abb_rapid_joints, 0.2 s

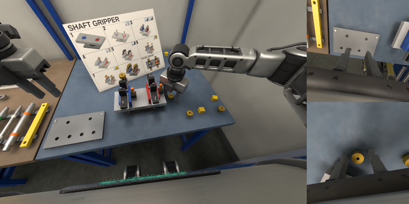R joints 78 36 -91 103 79 -85 -72, 425 -124 23, 0 0 -100, -65 -76 0, 50. L joints 100 72 -84 124 -79 101 -126, 344 284 187, 0 0 -100, 2 -100 0, 36. Torso joints 381. Base. Head -6 54. Camera 112 -7 423, 58 -6 -81, -10 -100 0
T_ROB_R: MoveAbsJ [78.2,36.0,-90.8,103.0,78.8,-84.6,-71.8], vmax, fine, tool0;
T_ROB_R: g_MoveTo 50.1;
T_ROB_L: MoveAbsJ [100.1,71.8,-83.9,123.8,-78.5,101.0,-125.6], vmax, fine, tool0;
T_ROB_L: g_MoveTo 35.7;
Set_torso [380.6];
Set_base [0.0,0.0,0.0];
Set_head [-5.7,54.4];

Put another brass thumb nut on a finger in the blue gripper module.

T_ROB_R: MoveAbsJ [78.1,36.1,-90.7,102.8,79.1,-84.5,-72.2], vmax, fine, tool0;
T_ROB_R: g_MoveTo 10.1;
Set_head [-5.7,54.2];
